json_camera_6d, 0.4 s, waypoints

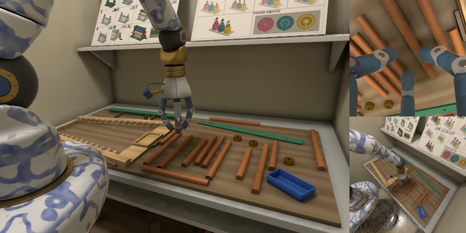R 8 28 677, 5 95 32, -6 -32 95, 31, tips 0 -24 146, 20 12 147, -20 12 147. Base. Camera 1147, -5 -94 -32
{"arm": {"position": [0.008, 0.028, 0.677], "rotation": [-0.997, 0.071, -0.042, -0.062, -0.319, 0.946], "gripper": 0.031, "thumb": [0.000, -0.024, 0.146], "index": [0.020, 0.012, 0.147], "middle": [-0.020, 0.012, 0.147]}, "base": [0.000, 0.000, 0.000]}

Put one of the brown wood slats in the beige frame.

{"arm": {"position": [0.013, 0.099, 0.701], "rotation": [-0.997, 0.067, -0.040, -0.059, -0.317, 0.947], "gripper": 0.031, "thumb": [0.000, -0.024, 0.146], "index": [0.020, 0.012, 0.147], "middle": [-0.020, 0.012, 0.147]}, "base": [0.000, 0.000, 0.000]}
